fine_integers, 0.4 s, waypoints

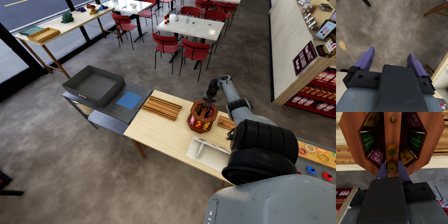R 162 -781 212, 0 0 -100, 99 15 0, 33. L 277 168 290, 18 0 -98, 0 -100 0, 94. Base. Head -66 55. Camera 190 -66 1021, 24 -52 -82, -91 -41 0
16242,-78078,21219,-20442,-23802,43,3317,27695,16832,29022,-31264,-23,-2881,9400,0,0,0,-11495,9582

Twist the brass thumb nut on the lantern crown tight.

16249,-78098,21231,-20355,-23884,15,17,27684,16843,29021,-31261,-21,-2879,9400,9,0,0,-11491,9583
